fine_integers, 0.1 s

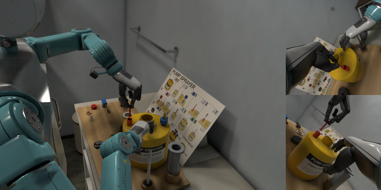R 422 -50 166, 41 32 -85, 67 53 52, 70, tips 15 4 124, 24 89 125, 7 89 126. L 412 63 253, 4 -3 -100, -82 57 -5, 0, tips 15 -35 124, 17 -51 125, 6 -44 68. Base. Camera 143 -644 696, 36 81 -47, 92 -39 5
42191,-4987,16630,12271,25306,7139,7000,1524,416,12431,2426,8926,12548,657,8906,12555,41191,6339,25263,-14499,27569,-684,0,1532,-3465,12440,1705,-5094,12540,634,-4382,6824,0,0,0

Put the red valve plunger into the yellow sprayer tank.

42187,-4952,16634,12268,25313,7140,6948,1543,452,12399,2431,8915,12547,654,8880,12543,41129,6172,25147,-14494,27581,-730,0,1666,-4070,12270,1747,-5009,12470,632,-4383,6813,13,7,0
